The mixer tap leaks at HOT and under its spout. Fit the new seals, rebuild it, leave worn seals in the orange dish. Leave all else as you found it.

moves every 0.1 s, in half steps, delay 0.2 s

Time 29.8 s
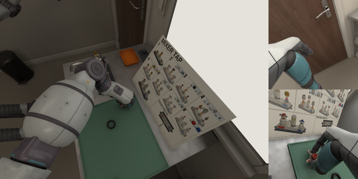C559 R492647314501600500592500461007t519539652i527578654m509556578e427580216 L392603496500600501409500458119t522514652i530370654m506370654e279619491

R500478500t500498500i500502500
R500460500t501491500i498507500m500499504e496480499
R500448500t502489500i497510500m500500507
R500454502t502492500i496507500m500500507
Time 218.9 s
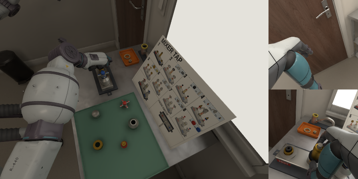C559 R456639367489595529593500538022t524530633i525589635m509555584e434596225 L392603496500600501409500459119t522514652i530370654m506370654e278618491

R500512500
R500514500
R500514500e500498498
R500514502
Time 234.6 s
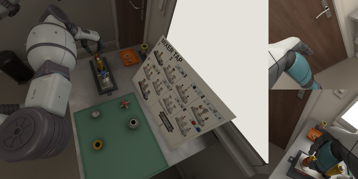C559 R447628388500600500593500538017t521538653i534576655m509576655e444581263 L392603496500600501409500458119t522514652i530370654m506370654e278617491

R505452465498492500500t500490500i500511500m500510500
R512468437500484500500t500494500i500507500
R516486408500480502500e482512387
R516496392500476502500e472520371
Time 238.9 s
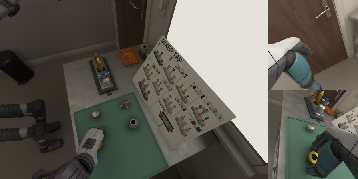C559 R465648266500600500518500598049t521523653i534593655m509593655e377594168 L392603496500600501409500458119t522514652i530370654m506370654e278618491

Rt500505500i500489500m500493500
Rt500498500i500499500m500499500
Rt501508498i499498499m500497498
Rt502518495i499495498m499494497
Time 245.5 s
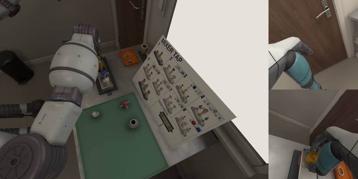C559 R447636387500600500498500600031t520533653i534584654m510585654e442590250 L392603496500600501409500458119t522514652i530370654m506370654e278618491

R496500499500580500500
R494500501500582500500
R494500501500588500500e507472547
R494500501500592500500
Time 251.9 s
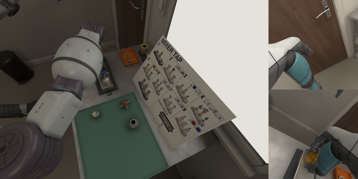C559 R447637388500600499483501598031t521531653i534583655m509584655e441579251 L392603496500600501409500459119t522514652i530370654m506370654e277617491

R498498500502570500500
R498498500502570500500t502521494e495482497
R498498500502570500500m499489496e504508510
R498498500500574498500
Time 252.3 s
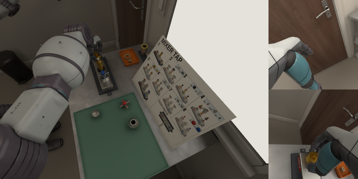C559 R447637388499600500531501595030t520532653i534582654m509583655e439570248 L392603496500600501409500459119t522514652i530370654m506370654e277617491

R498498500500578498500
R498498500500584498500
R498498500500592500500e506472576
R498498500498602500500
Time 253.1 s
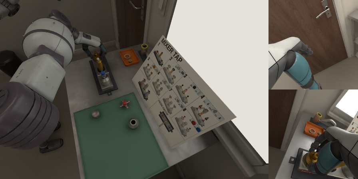C559 R447637388499600502600501507030t521532653i534583654m509583655e441566269 L392603496500600501409500458119t522514652i530370654m506370654e277617491

R496498501496620501500e459420628
R496498501496620501500e452420619
R498498500496600501500e454436596
R498498500496568503500e469462562
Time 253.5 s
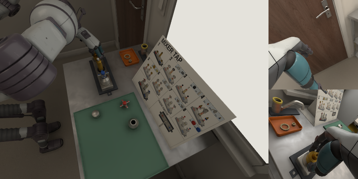C559 R447637388500600502572501431030t521532653i534583654m509583654e437556293 L392603496500600501409500458119t522514652i530370654m506370654e278617491

R498498498498546502500
R498498498498538502500
R498498498498536500500
R496498501498534502500e487488522
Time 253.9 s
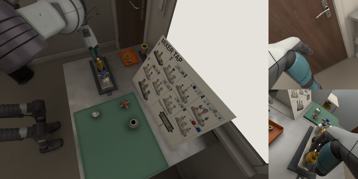C559 R447637388501600501530500404030t521532653i534583654m509583654e431548308 L392603496500600501409500458119t522514652i530370654m506370654e277617491

R496498501500532502500e458440539
R496498501500522500500e457438533
hold
R498498498
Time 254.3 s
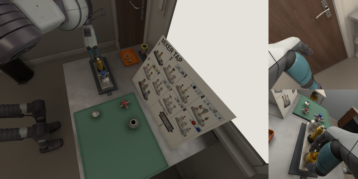C559 R447637388500600500510500400030t521532653i534583654m509583654e428544312 L393603496500600501409500459119t522514652i530370654m506370654e277617491

hold
Rt500520495m500490497
R498498500500498500500t500510498i499495499m500495499
R498498500500496502500t500501500i500501500m500501500
R498498500500488502500t500499500
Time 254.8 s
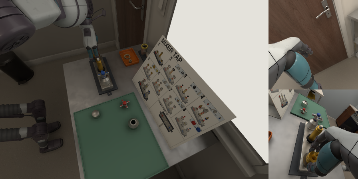C559 R447637388501600500508500400031t522532653i534583654m509583654e425540314 L392603496500600501409500458119t522514652i530370654m506370654e277617491

R498498500500478500500i500501500
R498500498500448500500t499500500m500501500e506494475
R498500498500414500500t500499500i500501500m500502500e520504446
R500500498500390500500t500496500i500503500m500504500e536522417
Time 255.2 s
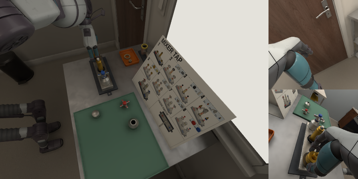C559 R447636388500600500516500401034t522530653i535585655m509584655e425540313 L392603496500600501409500459119t522514652i530370654m506370654e277617491

R500500500502382498500t500497500i500503500
R500500500502380498500e535526389
R498498500502380500500e541548372
R500500498502380500500t499500500i499500500e541566360
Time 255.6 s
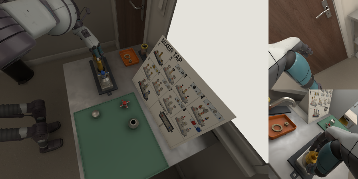C559 R447637388500600500581500442041t522527653i535588655m509588655e431543294 L392603496500600501409500459119t522514652i530370654m506370654e277617491

R502500498502380500500
R502500498502384500500e513544366
R500498498504390499500e503538380
R500498498504398501500t500501500
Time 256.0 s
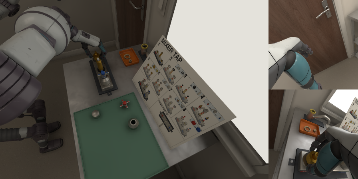C559 R447637388500600499599501511042t522526653i534589655m509588655e437552275 L392603496500600501409500459119t522514652i530370654m506370654e277617491

R502500498504410501500e499538417
R504500499504422501500
R504500499504426501500
R502500500502428502500e503534469
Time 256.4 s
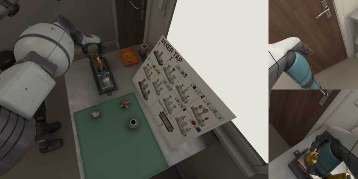C559 R446636388501600499563501578041t521527653i534589655m509589655e437560253 L392603496500600501409500459119t522514652i530370654m506370654e277617491

R504500499502432502500
R504500501500432502500e515566492
R504502501500430502500e523608503
R504504499500426502500
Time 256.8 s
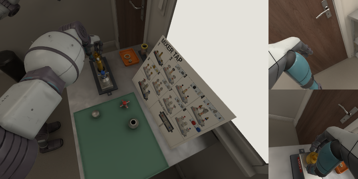C559 R446636388501600499518500598041t521527653i534589655m509589655e439568249 L392603496500600501409500458119t522514652i530370654m506370654e277617491

R502504500500422502500
R500498502500416502500
R498500500498408502500
R500502502498414502500e512534577
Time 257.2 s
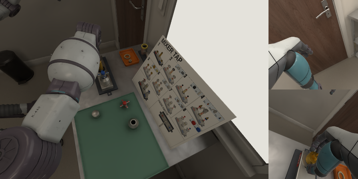C559 R447636388501600500473500596041t521527653i534589655m509588655e442582252 L392603496500600501409500459119t522514652i530370654m506370654e278618491

R502502502498446502500
hold
hold
hold
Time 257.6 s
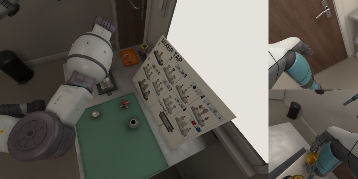C559 R447636388500600501427499569041t521527653i534589655m509589655e444590264 L392603496500600501409500458119t522514652i530370654m506370654e277617491

Rt500501500i500499500m500499500
R500502502500504500500t500505500i500495500m500495500
R500500500500516500500t500506500i500494500m500495500
R500500500500530500500t500501500i500494500m500495500
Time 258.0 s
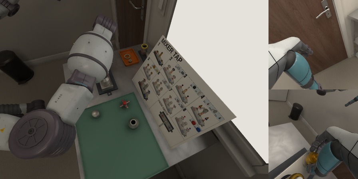C559 R447636388500600500427500568040t521527653i534588655m509588655e444590265 L392603496500600501409500459119t522514652i530370654m506370654e277617491

R498500498500554500500t500502500i500498500m500498500
R500500498500576500500t501510498i499497499m500496498e487464433
R500498498502586500500t502518496i499493498m500493497
R500498500502582500500t503524494i499490497m500490496
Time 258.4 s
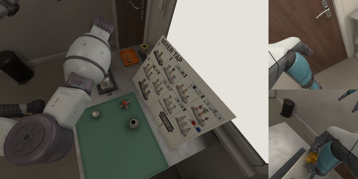C559 R447637388500600499448501586034t521529654i534583655m509584655e443587257 L392603496500600501409500459119t522514652i530370654m506370654e277617491

R498496500504574499500t503522494e486450460
R498496500502572500500t503522494i498489497m500489496
R498496500502572500500
R498496500502572500500e497486496
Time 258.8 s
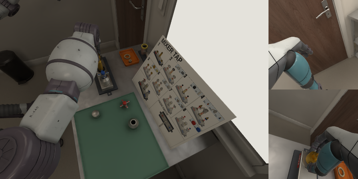C559 R447637388500600499502501600031t521532653i534582654m509583654e440577249 L392603496500600501409500459119t522514652i530370654m506370654e278618491

R498498500502572498500e506512509
R498498500502578498500
R498498502500584500500
R498498502500590500500e508474562
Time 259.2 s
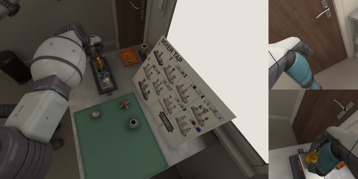C559 R447637388499600500550500587031t520532653i534583655m509583654e441576250 L392603496500600501409500458119t522514652i530370654m506370654e277617491

R498498502498598498500
R498498502498608498500t504522494e507464606
R498498502498616498500
R498498502498618498500e496470632
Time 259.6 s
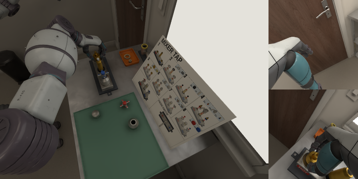C559 R447637388499600501588501547031t521532653i534583655m509583654e442572260 L392603496500600501409500458119t522514652i530370654m506370654e277617491

R498500502496620501500e479434637
R496500503496620501500e457392638
R498498502496620501500e447392628
R498498502496614501500e456434608
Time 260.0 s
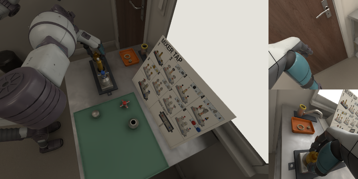C559 R447637388499600502595502468031t521532653i534583655m509583654e441565284 L392603496500600501409500458119t522514652i530370654m506370654e278617491

R500498500496590501500
R500498500498562500500e491504544
R500498500498544502500
R498498500498540502500e490492524
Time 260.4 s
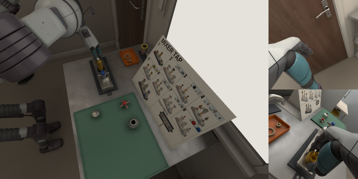C559 R447637388501600501547500412031t522532653i534583655m509583654e433551304 L392603496500600501409500458119t522514652i530370654m506370654e278617491

R498500502498540502500e475464532
R498498500500536500500e448420545
R498496500500522500500e455434537
hold
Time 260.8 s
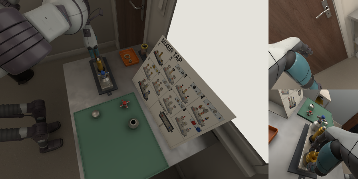C559 R447637388500600500515500401031t522532653i534583655m509583654e428544312 L392603496500600501409500458119t522514652i530370654m506370654e277617491

R500498500500502500500
hold
hold
R500498500
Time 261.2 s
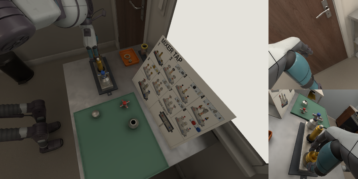C559 R447637388500600500508500400031t523532653i534583655m509583654e425541314 L392603496500600501409500459119t522514652i530370654m506370654e278617491

hold
Rt501515497i499491498m499493498
R500498500500498500500t500504499i500498499m500498499
R500498500500494500500t500499500i500501500m500501500
R500498500500484500500
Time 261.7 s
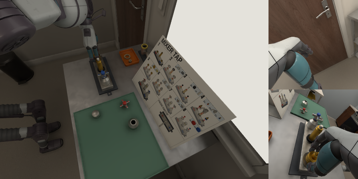C559 R447637388500600500508500400031t523531653i534583655m509583654e425541314 L392603496500600501409500459119t522514652i530370654m506370654e277617491

R500498500500466500500i500501500m500501500
R500500500500430500500t500499500i500501500e514500459
R498500500500400500500t500497500i500503500m500503500e533520428
R500500498500384500500t500496500i500504500m501504500
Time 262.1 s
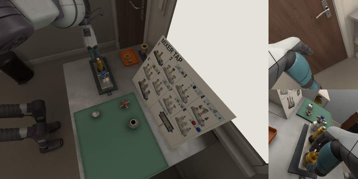C559 R447637388500600500534500406035t523530653i534586655m509585654e426540311 L392603496500600501409500459119t522514652i530370654m506370654e277617491

R500500498502382500500t500498500e531516398
R498500500502380500500m500501500e534530383
R498502498502380500500t499500500i499500500e542560368
R502500498502380500500i499499500
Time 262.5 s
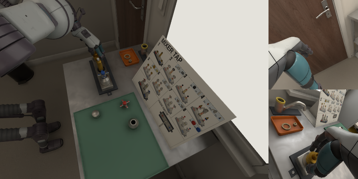C559 R447636388499600499587500451042t523527653i534590655m510589654e431542297 L392603496500600501409500459119t522514652i530370654m506370654e277617491

R501502496504384499500
R500500498504388499500
R498500498504394501500e504544382
R502500498504404501500
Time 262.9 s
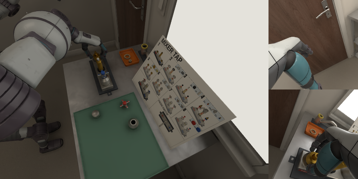C559 R447637388500600498595500530042t522527653i534589655m509589654e437552272 L392603496500600501409500459119t522514652i530370654m506370654e277617491

R504500497504416501500e497530430
R502502500502424502500
R502500500502428502500
R502502500502430502500
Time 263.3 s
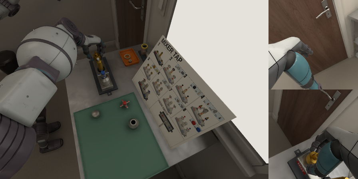C559 R447636388501600499552501585042t522527653i533589655m509589654e437560252 L392603496500600501409500459119t522514652i530370654m506370654e277617491

R502500500503432504500
R502500502503432504500e517584495 Le500502500
R502502500500428502500e524612508
R502506500500424502500 Le502502500
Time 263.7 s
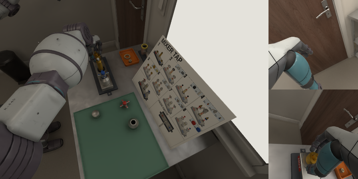C559 R447636388501600499512500599042t522527653i533589655m509589654e438567249 L392603496500600501409500458119t522514652i530370654m506370654e277617491

R500504500498420502500e517570542
R500496502498412502500
R496506499498406502500
R500502502498428502500e510524565
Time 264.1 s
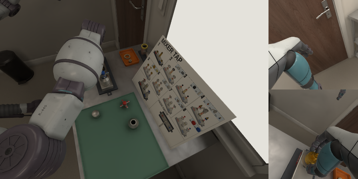C559 R447636388501600500452500588041t522527653i533589655m509589654e443587256 L392603496500600501409500458119t522514652i530370654m506370654e277617491

R501502504498466502500
hold
hold
hold
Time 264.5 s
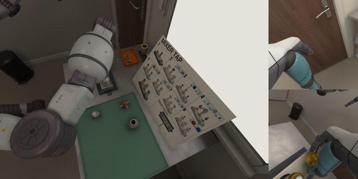C559 R447637388500600501426500568041t522527653i533589655m509589654e444590265 L392603496500600501409500459119t522514652i530370654m506370654e278618491

hold
hold
R500502500
R500502500
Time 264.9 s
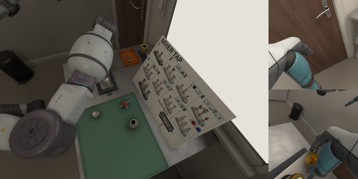C559 R447637388500600500427500568041t522527653i533589655m509589654e444590265 L392603496500600501409500458119t522514652i530370654m506370654e278618491

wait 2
Rt499501500i500499500m500499500
R500500500500504500500t499504500i500495500m500496500
R500500500500516500500t500505500i500494500m500495500
R500500500500530500500t500500499i500494500m500495500
R500500500500554500500t500499500i500495500m500495500
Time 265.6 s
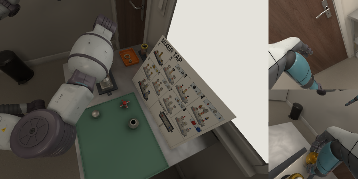C559 R447637388500600500427500569039t521527653i533587655m509587654e444591265 L392603496500600501409500458119t522514652i530370654m506370654e278618491

R500500498500576500500t501505499i500498499m500499499e487464433
R500498498502586500500t501514498i499495498m500497498
R500496498504580499500t502521496i499492498m499493497
R500496500504574499500t502521495i499489497m499490496e486450460
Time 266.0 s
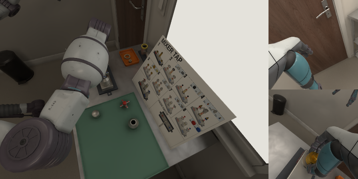C559 R447637388500600499455501589034t521528653i534582655m509583655e443587257 L392603496500600501409500458119t522514652i530370654m506370654e278618491

R500496500502572500500t503521495m499489497 Le500500500
R498496500502572500500i498488497e490454485
R498496500502572500500e498488498
R498498500502572500500e506514511
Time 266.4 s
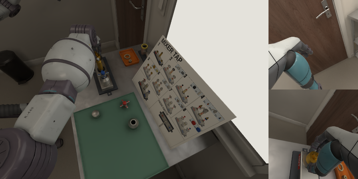C559 R447637388499600499514501599031t521531653i534582655m508582654e440574248 L392603496500600501409500459119t522514652i530370654m506370654e278617491

R498498500500578500500
R498498502500584498500
R498498502500590498500
R498498500498598498500e508470588
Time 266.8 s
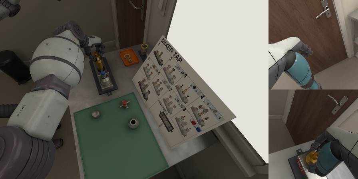C559 R447637388498600500562501578031t520531653i534582655m508582654e441575253 L392603496500600501409500459119t522514652i530370654m506370654e278618491

R498498502498608500500
R498498502498614498500e503472625
R496500503496618499500e498474632
R496500503496620501500e481434635
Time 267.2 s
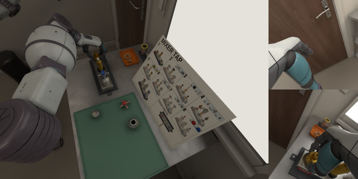C559 R447637388499600501596501529031t520531653i534582655m508582654e442571265 L392603496500600501409500458119t522514652i530370654m506370654e278618491

R496500503496620501500e459394636
R496498503496620501500e447390628
R498498502494614501500e449418611
R498498502496588501500e460448581
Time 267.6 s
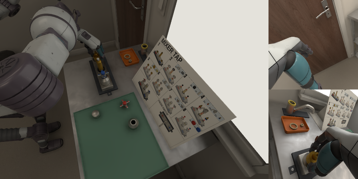C559 R447637388500600502580501440030t521531653i534582655m508582654e436554296 L392603496499600501409500458119t522514652i530370654m506370654e278618491

R498498502498558500500
R498498502498542502500e491498530
R498498502498538502500
R498498502498538502500
